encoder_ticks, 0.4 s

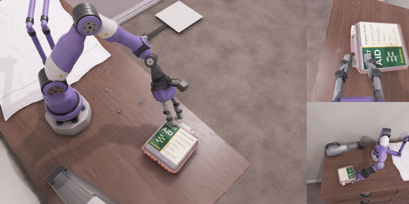R joints -10 31 114 45 18 -143, 353 -114 65, 26 -63 -73, -78 -59 23, 30. Camera 192 -551 861, 11 54 -84, 98 -20 0
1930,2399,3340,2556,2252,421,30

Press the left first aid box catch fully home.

1946,2404,3361,2521,2224,436,14
